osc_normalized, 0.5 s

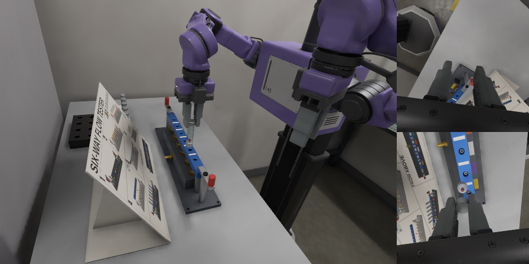R 505 61 223, -1 0 -100, -100 9 1, 21. L 398 330 327, 0 0 -100, 95 31 0, 36. Base. Camera 749 561 534, -40 -75 -53, -90 42 10

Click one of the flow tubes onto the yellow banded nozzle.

[-0.017, 0.077, -0.054, 0.000, 0.000, 0.000, 1.00, 0.000, 0.002, 0.000, 0.000, 0.000, 0.000, 0.24, 0.000, 0.000, 0.000]
